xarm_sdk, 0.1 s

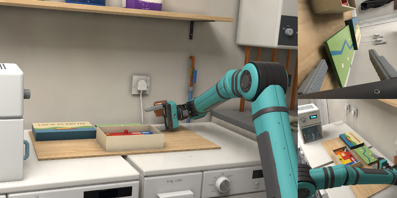R 871 -129 61, 27 94 -21, 6 20 98, 80. Base. Camera -343 864 428, 77 -62 -17, -62 -78 6
arm.set_servo_cartesian([871.4, -129.5, 60.7, 102.3, 0.1, 163.8])
arm.set_gripper_position(616)
base.move(0.0, 0.0, 0.0)

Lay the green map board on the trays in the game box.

arm.set_servo_cartesian([876.2, -113.5, 59.4, 102.2, 0.1, 163.7])
arm.set_gripper_position(621)
base.move(-0.1, -0.1, 0.0)
